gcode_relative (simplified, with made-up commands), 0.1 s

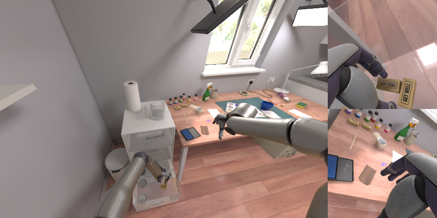R 605 -174 957, 0 0 -100, 99 10 0, 106, tips 16 -12 136, 28 115 137, 5 116 138, -18 116 134. L 477 141 313, -20 11 -97, -58 78 21, 56, tips 17 -19 137, 25 -83 138, 6 -101 138, -15 -86 134. Camera 54 24 1460, 78 22 -59, 27 -96 0

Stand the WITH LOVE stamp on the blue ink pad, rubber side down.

T1 G91 G1 X0.0 Y-0.1 Z0.0
T2 G91 G1 X1.5 Y-1.0 Z-2.4 A0.3 B-2.2 C-3.4 S51.7
T2 M100 (middle) 0.0 3.7 0.0
